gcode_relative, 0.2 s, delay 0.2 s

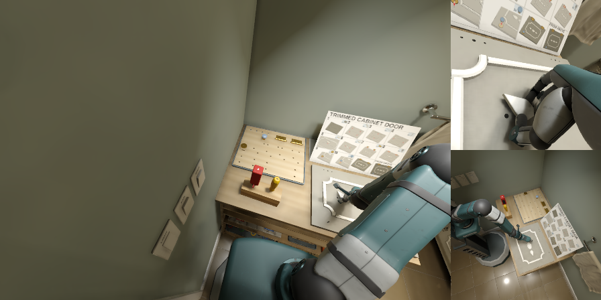R 503 -275 29, 8 9 -99, 72 -69 0, 13, tips 17 27 107, 17 66 108, 6 45 63. Base. Camera 13 194 837, 60 18 -78, 28 -96 0

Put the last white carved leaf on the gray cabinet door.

G91 G1 X0.2 Y0.7 Z-3.3 A0.0 B0.0 C0.0 S0.0
